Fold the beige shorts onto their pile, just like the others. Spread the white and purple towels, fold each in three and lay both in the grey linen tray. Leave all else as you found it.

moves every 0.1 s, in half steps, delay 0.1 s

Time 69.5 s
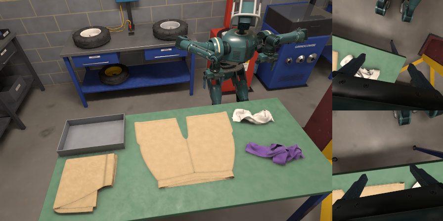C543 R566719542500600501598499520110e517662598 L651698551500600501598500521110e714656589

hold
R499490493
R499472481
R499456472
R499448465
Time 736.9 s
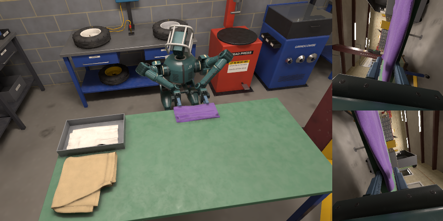C543 R508749523513500401500400500031e445700578 L560750529513500401500600500032e600696603

R500500500500500500495 L500500500500500500495
R500500500 L500498500
R500500500500500500494 L500498500500500500494
hold
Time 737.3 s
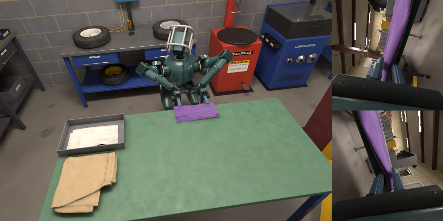C543 R508749523513500401500400500021e445700578 L560750529513500401500600500022e600696603

R500500500500500500495e505494503 L500500500500500500494
hold
R500502500
R500502500501500503497 L500500500500500500493
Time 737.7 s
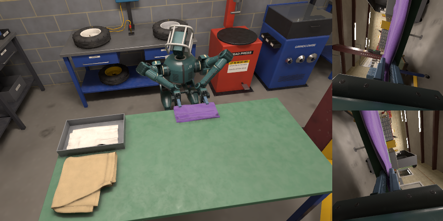C543 R508749523513500401500400500010e445699578 L560750529513500401500600500014e600695603

L500498500
R500500500500500500500 L500498500500500500503
hold
hold
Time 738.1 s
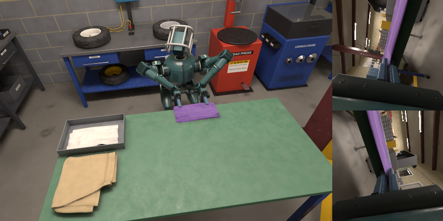C543 R508749523513500401501400500008e446699578 L559750529513500401500600500004e600695603

hold
hold
L500500500500500500495
hold
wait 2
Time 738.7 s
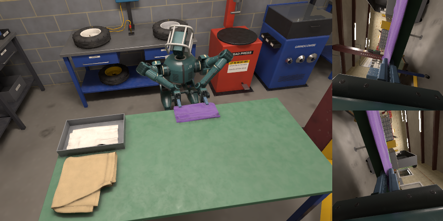C543 R508749523513500401500400500008e445699578 L559750529513500401500600500003e600695603

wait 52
R499500502 L499500502
R500500504 L500500504
R499498506 L499500506
R500498509 L501498507
R498500508 L501498507
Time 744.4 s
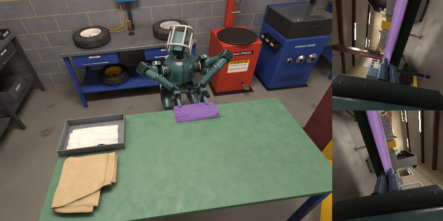C543 R508749524513500401500400500008e445699578 L559750529513500401500600500003e600695603

R498500508 L499498506
R497500510 L499500506
R499500511 L500500509
R500500509 L500498509
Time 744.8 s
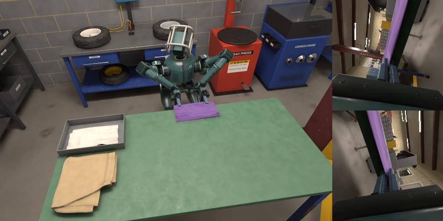C543 R508749526513500401500400500008e445699579 L559749531513500401500600500003e600695604

R500500509 L501498507
R498498508 L499498506
R498498508 L499500506
R498500508 L499500506
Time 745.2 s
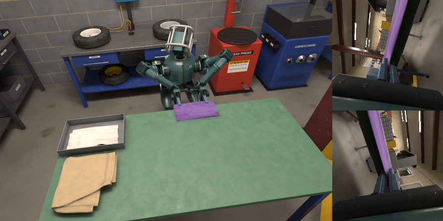C543 R508749528513500401500400500008e445698579 L559749532513500401500600500003e600695604

R499500506 L500500504
hold
hold
hold
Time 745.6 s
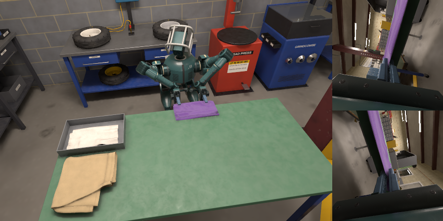C543 R508749529513500401500400500008e445698579 L559749534513500401500600500003e600694604

R500498500500500500504
R500498500500500500507
R500498500
R500496500501500498503
hold
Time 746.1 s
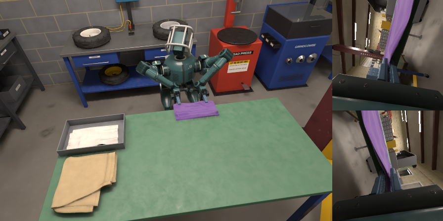C543 R508748529513500401500400500015e445698579 L559749533513500401500600500003e600694604

R499498502
R500498500
R498496499
R497498496
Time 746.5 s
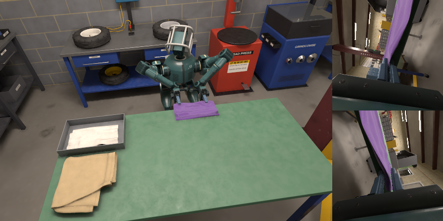C543 R508748530513500401500400500018e444698579 L559749533513500401500600500003e600694604

R498500495500500500503
R499502490
R499502490
R498500492
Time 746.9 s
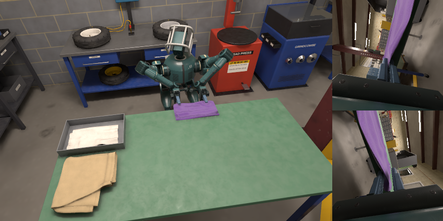C543 R507748528513500401500400500021e444698580 L559749533513500401500600500003e600694604

R498498492
R498498492
R498500492
R498502492
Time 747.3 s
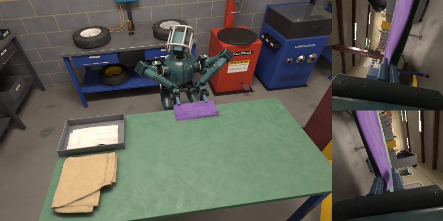C543 R507747526513500401500400500021e443698580 L559749533513500401500600500003e600694604

R498502492e504498502
R498500495
hold
hold
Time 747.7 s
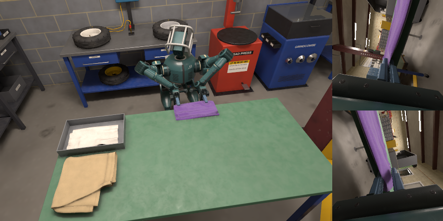C543 R506748525513500401500400500021e443698580 L559749533513500401500600500003e600694604

R500500500500500500495
hold
R500502500
hold
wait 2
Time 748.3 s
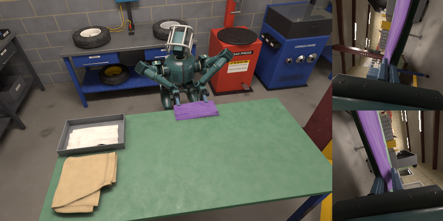C543 R506748525513500401499400500016e443698580 L559749533513500401500600500003e600694604

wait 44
R500500500500500500496
hold
R500502500
hold
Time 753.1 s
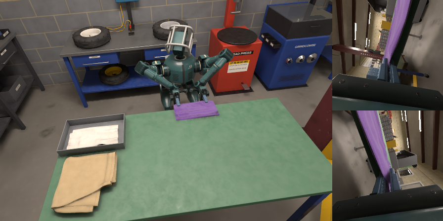C543 R506748525513500401500400500012e443698580 L559749533513500401500600500003e600694604

hold
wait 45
R500500500500500500497
R500500500500500500505e505494503
R500502500500500500490
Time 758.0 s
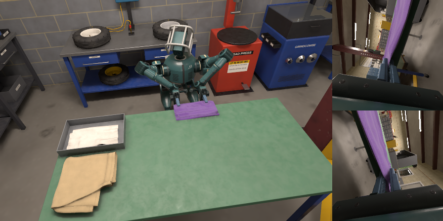C543 R506748525513500401500400500008e443698580 L559749533513500401500600500003e600694604

hold
R500502500500500500506
hold
R500500500500500500497
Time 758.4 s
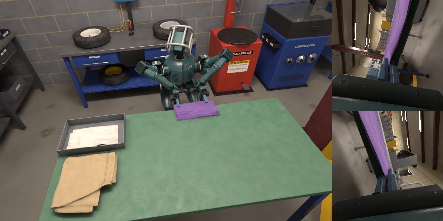C543 R506748525513500401500400500009e444698580 L559749533513500401500600500003e600694604

hold
R500502500
R500502500500500500503
hold
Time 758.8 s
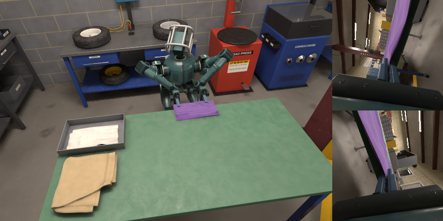C543 R506748525513500401500400500004e444698580 L559749533513500401500600500003e600694604

R500500500500500500495
hold
R500502500
Re506496501
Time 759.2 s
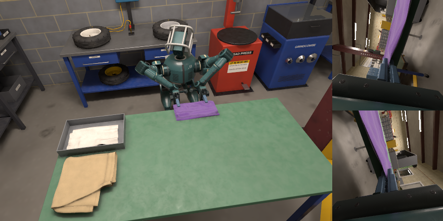C543 R506749525513500401500400500003e444698580 L559749533513500401500600500003e600694604

hold
hold
hold
hold
R500496500 L500498500
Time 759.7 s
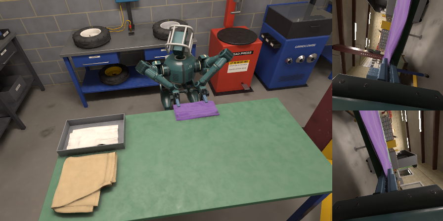C543 R506749525513500401500400500003e445697580 L559749533513500401500600500003e600694604

R500490500e500490500 L500490500e499488502
R500480500e503480499 L502478501e499478502
R500470500e503470499 L502470501e498468499
R500462500e500462500 L500464500e500462500
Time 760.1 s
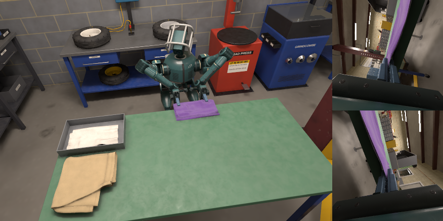C543 R506745525513500401500400500003e445695580 L559746534513500401500600500003e600692605

R500454500e498458504 L498454499e501456503
R500448500e494454506 L500446500e503454506
R500450500e495456504 L500450500e503454506
R500458500e500460500 L500460500e500460500
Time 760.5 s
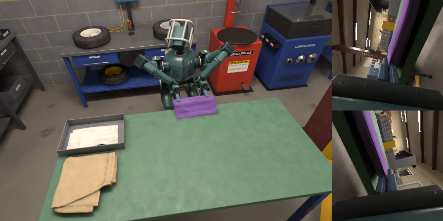C543 R506735525513500401500400500003e444686581 L559735534513500401500600500003e601682605

R500462500e503462499 L500464500e499462497
R500460500e503460499 L500460500e500460500
R500458500e500458500 L500458500e500458500
R500460500e501460498 L500460500e500460500
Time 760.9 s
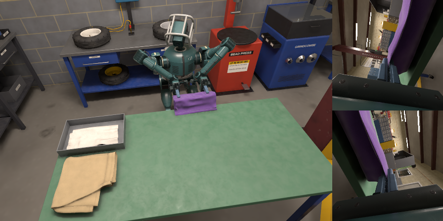C543 R506726525513500401500400500003e444677581 L559726534513500401500600500003e601674606

R500460500e500460500 L500460500e500460500
R500462500e501460498 L500462500e500460500
R500458500e500460500 L500458500e500458500
R500458500e500460500 L500458500e500458500
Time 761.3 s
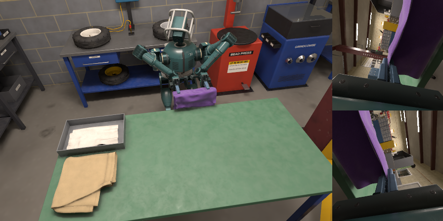C543 R506718525513500401500400500003e444668581 L559719534513500401500600500003e601664606

R500458500e500458500 L500458500e500458500
R500460500e503458499 L502460501e500460500
R500462500e503460499 L502462501e501460498
R500460500e501460498 L500460500e498460499
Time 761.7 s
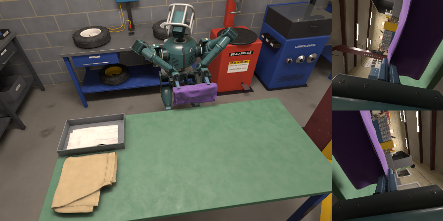C543 R506708525513500401500400500003e444659581 L559708534513500401500600500003e601655606

R500460500e501460498 L500460500e498460499
R500458500e500460500 L500458500e500460500
R500458500e500460500 L500458500e500460500
R500462500e501462498 L500464500e497462496
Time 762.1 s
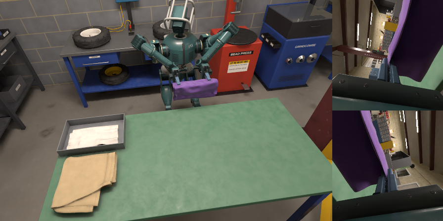C543 R506700525513500401500400500003e444650581 L559701534513500401500600500003e601646606

R500472500e506466494 L500472500e496466491
R500484500e506478494 L500484500e495478493
Re504490497 L500492500
R498498499
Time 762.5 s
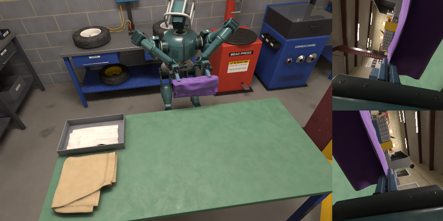C543 R506694525513500401500400500003e445642580 L559695534513500401500600500003e600639604

hold
hold
hold
hold
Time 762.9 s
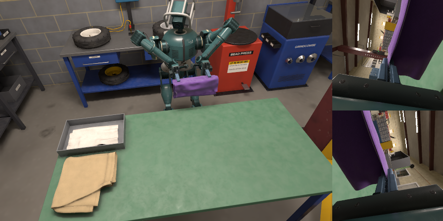C543 R506694525513500401500400500003e445642580 L559694534513500401500600500003e600639604

hold
hold
hold
hold
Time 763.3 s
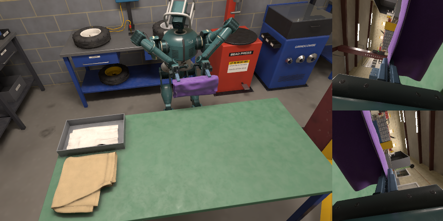C543 R506694525513500401500400500003e445642580 L559694534513500401500600500003e600639604

hold
B500498500
B501496500
B502494500
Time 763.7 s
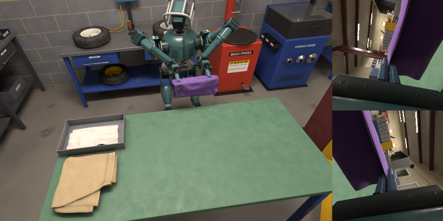C543 R506694525513500401500400500003e444642580 L559694534513500401500600500003e600639604

R500500500 B502492500
B502489500
B503487500
L498500499 B503486500
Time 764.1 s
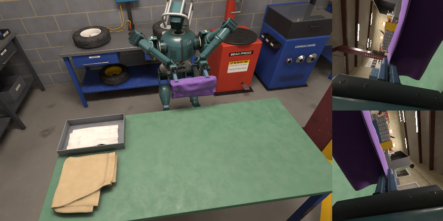C543 R502694523513500401500400500003e441642579 L555694532513500401500600500003e597639603

B504484500
B504482500
B505480500
B505478500
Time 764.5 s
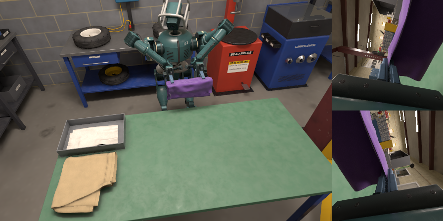C543 R495694520513500401500400500003e434642576 L548694529513500401500600500003e590639600

B505477500
B505475500
B506473500
B507472500
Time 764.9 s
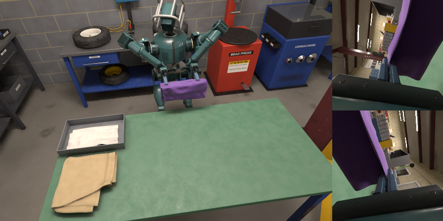C543 R485694516513500401500400500003e425642572 L538694525513500401500600500003e580639596

B507470500
B507469501
B507468501
B508467500
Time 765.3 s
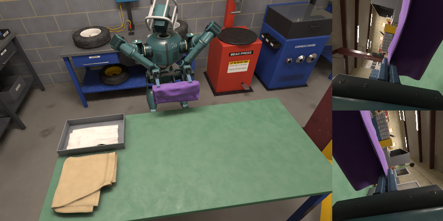C543 R473694511513500401500400500003e412642567 L525694520513500401500600500003e568639591

B508465500
B508464500
B508463500
B509463500
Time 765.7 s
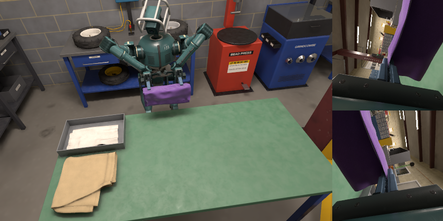C543 R458694505513500401500400500003e398642561 L510694514513500401500600500003e554639586

B509462500
B509461500
B509461500
B509460500
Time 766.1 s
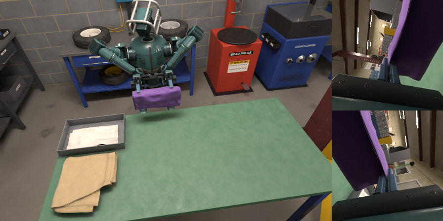C543 R442694499513500401500400500003e382642554 L495694507513500401500600500003e538639579

B509460500
B509460500
B509460500
B509459501
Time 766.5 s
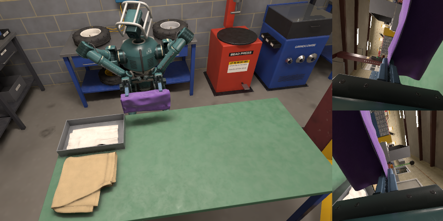C543 R425694492513500401500400500003e366642548 L478694500513500401500600500003e521639572

B509460501
B509460500
B509460500
B509461500
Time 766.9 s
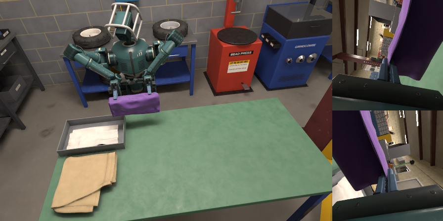C543 R409694485513500401500400500003e349642541 L461694494513500401500600500003e504639566

B509462500
B509462500
B509463500
B508464500
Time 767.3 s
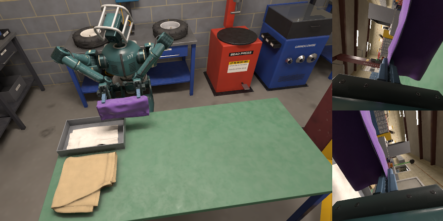C543 R393694478513500401500400500003e333642534 L445694487513500401500600500003e488639559

B508465500
B508466500
B507467500
B507468500
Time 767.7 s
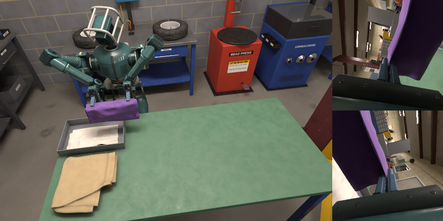C543 R378694472513500401500400500003e318642528 L431694481513500401500600500003e473639553

B507469500
B507471500
B506473501
B506474501
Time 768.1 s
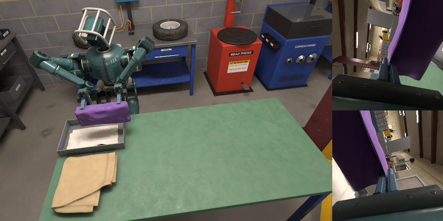C543 R365694467513500401500400500003e305642523 L418694476513500401500600500003e460639548

B506476500
B505477500
B504479500
B504481500
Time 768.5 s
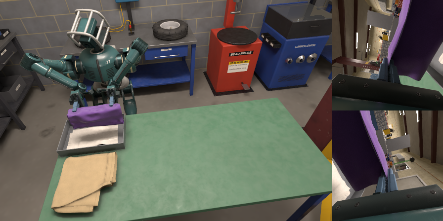C543 R357694463513500401500400500003e295642518 L409694472513500401500600500003e450639543

B504483500
B504485500
B503487500
B503489500
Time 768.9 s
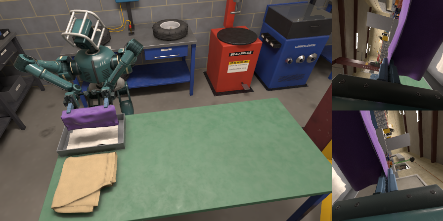C543 R349694460513500401499400500003e288642515 L401694469513500401500600500003e443639540

B502491500
B501493500
B501495500
B501497500
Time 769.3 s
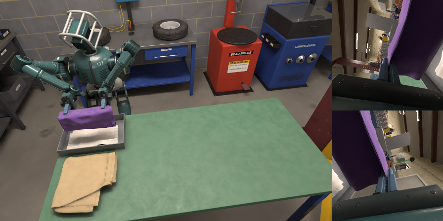C543 R345694459513500401500400500003e284642514 L398694468513500401500600500003e439639539

hold
hold
hold
hold
hold
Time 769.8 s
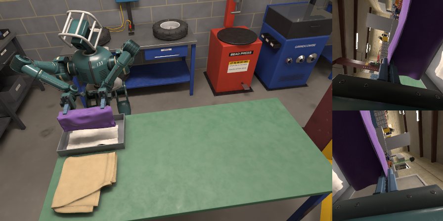C543 R345694459513500401500400500003e283642513 L398694468513500401500600500003e438639539

hold
hold
R501502498506500501500 L501500498506500501500
R502502496512500502500 L500500496512500502500
R502502496515500502500 L501500494515500502500
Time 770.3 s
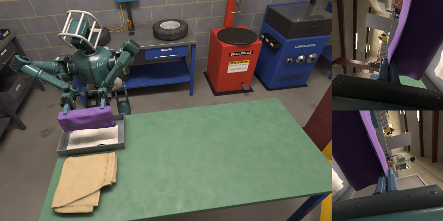C543 R345694458513502401500400498003e283642514 L398694467513502401500600502003e439639539

R503504495517500502500 L501500494518500501500
R503504495521498503500 L502500492521500503500
R501504494523498504500e474498511 L504502493523500504500e523498520
R500504491523500504500e472508505 L504502493524500502500e531506515
